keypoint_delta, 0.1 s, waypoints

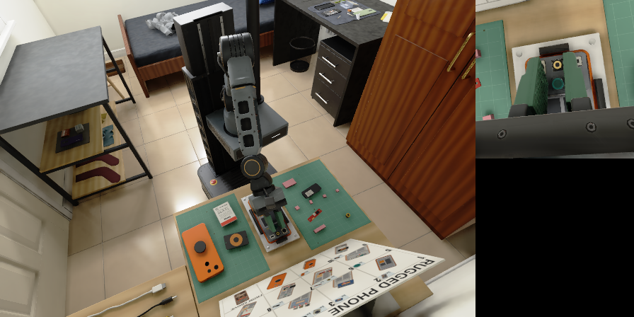R 57 701 311, 29 65 -70, -93 0 -37, 20. Base. Camera 749, -6 77 63, 100 8 0

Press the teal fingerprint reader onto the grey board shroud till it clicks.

R500499500505500503497500500 B500500500
